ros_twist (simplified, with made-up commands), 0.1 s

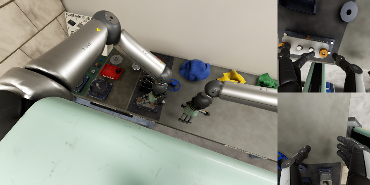R 414 -200 934, 0 0 -100, -100 0 0, 73, tips 0 -46 145, 23 45 147, 0 45 147, -23 45 147. L 418 11 939, 0 -1 -100, 12 -99 1, 47, tips 0 32 145, 23 -92 138, 0 -32 146, -23 -95 136. Base. Head 19 62. Camera 117 19 1638, 44 15 -88, 33 -95 0

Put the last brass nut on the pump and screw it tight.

right_twist: {linear: {x: 0.000, y: 0.000, z: 0.000}, angular: {x: 0.00, y: 0.00, z: 0.00}}
right_gripper: {position: 0.074}
right_thumb: {thumb_x: 0.000, thumb_y: 0.000, thumb_z: 0.000}
right_index: {index_x: 0.000, index_y: 0.000, index_z: 0.000}
right_middle: {middle_x: 0.000, middle_y: 0.000, middle_z: 0.000}
right_ring: {ring_x: 0.000, ring_y: 0.000, ring_z: 0.000}
left_twist: {linear: {x: -0.006, y: 0.045, z: 0.141}, angular: {x: 0.00, y: 0.01, z: 0.23}}
left_gripper: {position: 0.068}
left_thumb: {thumb_x: 0.000, thumb_y: 0.037, thumb_z: -0.008}
left_index: {index_x: 0.000, index_y: -0.009, index_z: -0.015}
left_middle: {middle_x: 0.000, middle_y: -0.032, middle_z: 0.000}
left_ring: {ring_x: 0.000, ring_y: -0.010, ring_z: -0.003}
cmd_vel: {linear: {x: 0.000, y: 0.000}, angular: {z: 0.00}}
head: {pan: 0.00, tilt: 0.00}
